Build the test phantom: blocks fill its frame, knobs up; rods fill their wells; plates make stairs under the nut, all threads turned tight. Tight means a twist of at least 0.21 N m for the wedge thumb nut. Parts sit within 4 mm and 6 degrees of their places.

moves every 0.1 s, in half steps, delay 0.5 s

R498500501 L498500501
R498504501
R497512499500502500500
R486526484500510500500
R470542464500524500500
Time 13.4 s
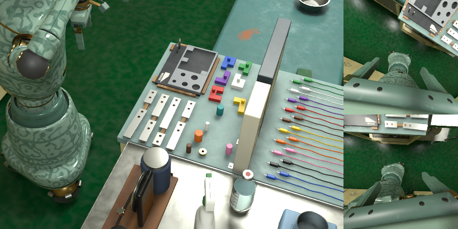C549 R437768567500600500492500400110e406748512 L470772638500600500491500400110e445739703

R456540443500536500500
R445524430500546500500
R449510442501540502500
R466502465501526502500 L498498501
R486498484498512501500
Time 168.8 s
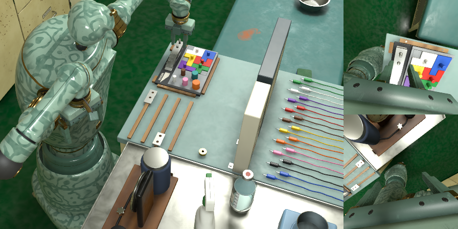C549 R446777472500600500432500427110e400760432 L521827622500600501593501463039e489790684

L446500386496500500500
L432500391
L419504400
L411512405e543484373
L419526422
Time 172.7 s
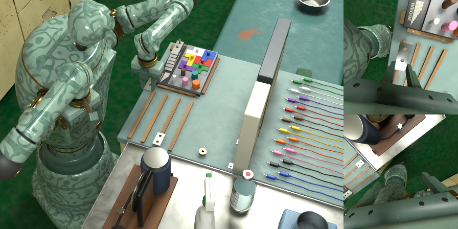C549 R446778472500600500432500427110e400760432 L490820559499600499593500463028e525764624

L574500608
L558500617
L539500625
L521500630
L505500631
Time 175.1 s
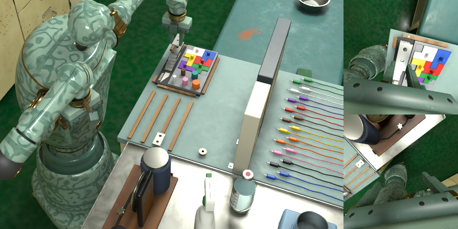C549 R446778472500600500432500427110e400760432 L518823624500600500593500464028e486791685

L498518500
L500516500
L500512500
L500510500
hold
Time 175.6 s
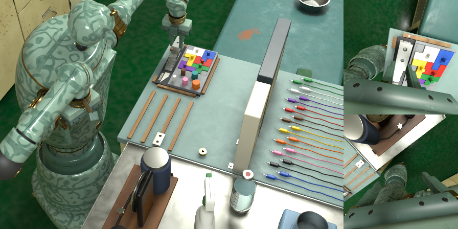C549 R446778472500600500432500427110e400760432 L518826623500600500593500464028e486792686

hold
hold
L498502500
L500504500
hold
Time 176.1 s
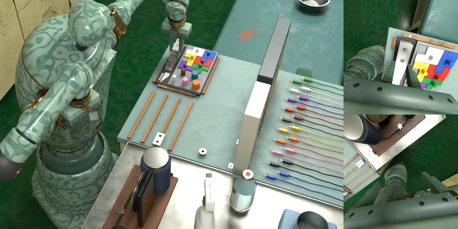C549 R446778472500600500432500427110e400760432 L518830624500600500593500464028e485793686

L500500500500500500510
L498500500500500500506
hold
hold
L500498502
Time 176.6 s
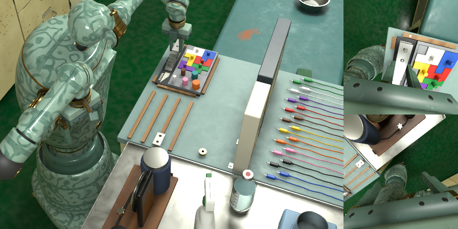C549 R446778472500600500432500427110e400760432 L518830623500600500593500463028e485793686

L500492502
L500486498
L501482488
L502484472500500500504
L504490442
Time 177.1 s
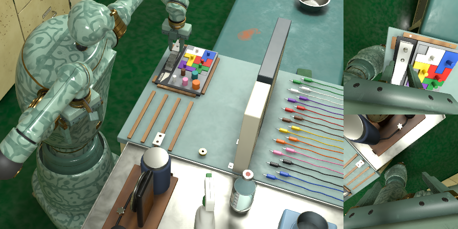C549 R446778472500600500432500427110e400760432 L518830624500600500593500463034e485793686

L506496414e570438451
L508500392e583428430
L507500382e586432414
L503500378
L501498378
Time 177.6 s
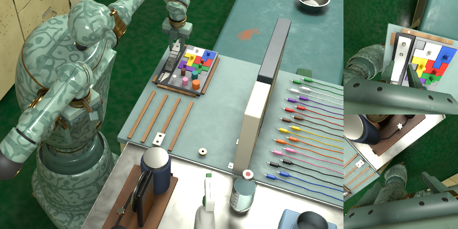C549 R446777472500600500432500427110e400760432 L518827617500600500593500464034e492788682

L495500377
L491500377
L485500379
L479500380
L475498382
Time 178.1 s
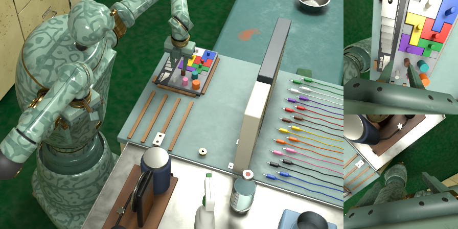C549 R446778472500600500432500427110e400760432 L520827586500600501593500464038e514771658

L471498382
L465500381
L462500385
L458502385
L458508391
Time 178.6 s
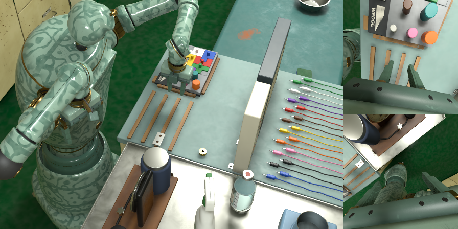C549 R446778472500600500432500427110e400760432 L515827553499600500593501464038e526767625

L463524407
L471536432
L485532461
L495518484
L498508496
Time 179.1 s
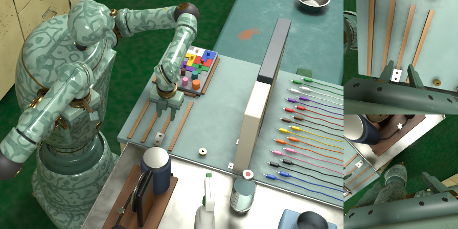C549 R446778472500600500432500427110e400760432 L504828522499600500593501464038e523768592

hold
hold
hold
hold
hold
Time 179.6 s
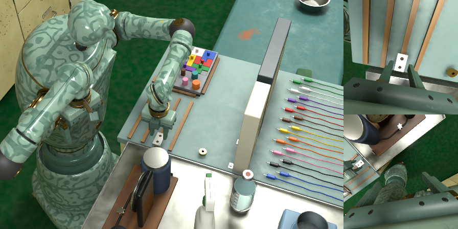C549 R446778472500600500432500427110e400760432 L500835512499600500593501464038e520772582

hold
L500506502500498500500
L500512502
L500516502502498500500
L500516500
L500514500
L500508500
L500504502
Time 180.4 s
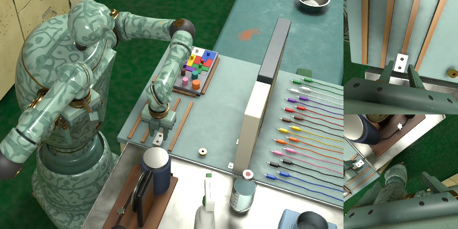C549 R446778472500600500432500427110e400760432 L500836512499600499593500464038e521773582

L498500500498500500461
hold
L500498500500500500500
hold
hold
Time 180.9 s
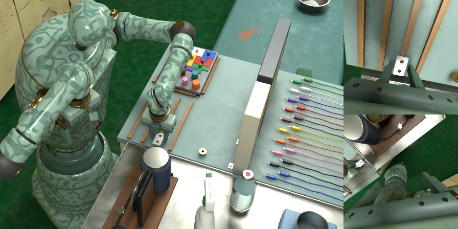C549 R446778472500600500432500427110e400760432 L500840512499600500594501465038e521775581

L498490502
L498478502
L498454502
L500434500
L500428500
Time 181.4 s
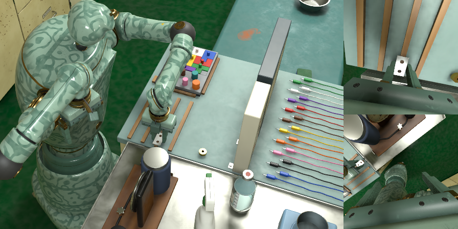C549 R446778472500600500432500427110e400760432 L500840512499600500594501465029e521775581

L498434502
L500460506
L503482512
L508494535
L513498563
